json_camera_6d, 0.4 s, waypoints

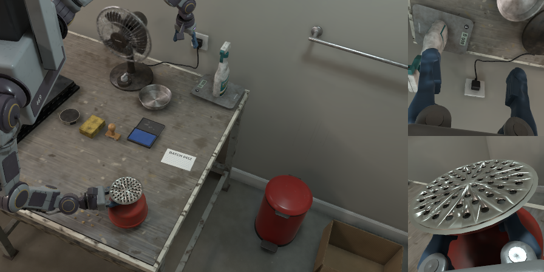R -269 197 1373, 96 -14 23, 25 74 -62, 31. L -72 -371 1598, -3 57 82, -90 -37 23, 72. Base. Camera 1322, 7 -66 -75
{"right": {"position": [-0.269, 0.197, 1.373], "rotation": [0.085, -0.655, -0.750, 0.252, 0.743, -0.620], "gripper": 0.031}, "left": {"position": [-0.072, -0.371, 1.598], "rotation": [-0.436, 0.730, -0.526, -0.900, -0.370, 0.232], "gripper": 0.072}, "base": [0.000, 0.000, 0.000]}

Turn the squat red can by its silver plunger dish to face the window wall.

{"right": {"position": [-0.274, 0.137, 1.411], "rotation": [0.073, -0.658, -0.750, 0.696, 0.572, -0.434], "gripper": 0.022}, "left": {"position": [-0.072, -0.371, 1.598], "rotation": [-0.436, 0.730, -0.526, -0.900, -0.370, 0.233], "gripper": 0.072}, "base": [0.000, 0.000, 0.000]}
